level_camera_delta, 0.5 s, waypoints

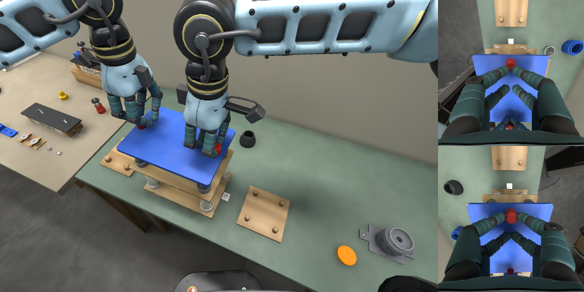R -21 321 245, -3 100 -2, -38 -3 -92, 15, tips 19 -15 129, 19 16 130, -19 7 128, -19 -7 128. L -161 304 305, 0 100 0, 39 0 92, 3, tips 19 9 131, 19 -10 131, -19 -10 131, -19 10 131. Base. Camera 554, 0 80 60, 100 0 0

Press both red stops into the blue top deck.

R500505500500500500485t500504499i500492498m500499499r500501499 L500500500500500500499t500500500i500500500m500500500r500500500 B500500500
